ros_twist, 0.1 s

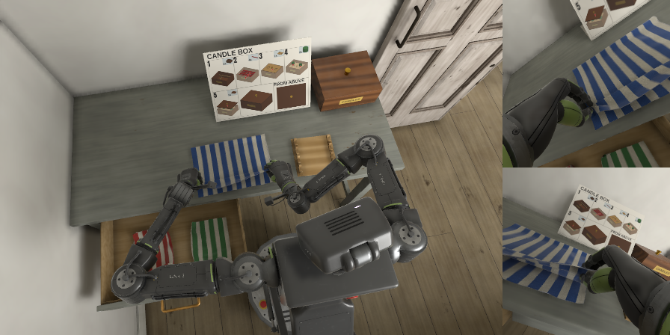R 418 81 862, 43 29 -86, 90 -5 43, 0, tips 18 45 122, 24 56 126, 6 50 123, -10 43 56, -22 42 51. L 409 360 868, -5 -13 -99, -100 -2 5, 0, tips 16 -43 122, 23 -57 125, 6 -55 124, -10 -43 56, -22 -41 51. Base. Camera -18 210 2052, 36 -5 -93, -18 -98 -2

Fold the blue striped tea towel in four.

right_twist: {linear: {x: 0.001, y: -0.001, z: -0.015}, angular: {x: 0.00, y: 0.00, z: 0.00}}
right_gripper: {position: 0.000}
right_thumb: {thumb_x: 0.000, thumb_y: 0.000, thumb_z: 0.000}
right_index: {index_x: 0.000, index_y: 0.000, index_z: 0.000}
right_middle: {middle_x: 0.000, middle_y: 0.000, middle_z: 0.000}
right_ring: {ring_x: 0.000, ring_y: 0.000, ring_z: 0.000}
right_little: {little_x: 0.000, little_y: 0.000, little_z: 0.000}
left_twist: {linear: {x: -0.004, y: -0.002, z: -0.024}, angular: {x: 0.03, y: 0.01, z: 0.00}}
left_gripper: {position: 0.000}
left_thumb: {thumb_x: 0.000, thumb_y: 0.000, thumb_z: 0.000}
left_index: {index_x: 0.000, index_y: 0.000, index_z: 0.000}
left_middle: {middle_x: 0.000, middle_y: 0.000, middle_z: 0.000}
left_ring: {ring_x: 0.000, ring_y: 0.000, ring_z: 0.000}
left_little: {little_x: 0.000, little_y: 0.000, little_z: 0.000}
cmd_vel: {linear: {x: 0.000, y: 0.000}, angular: {z: 0.00}}
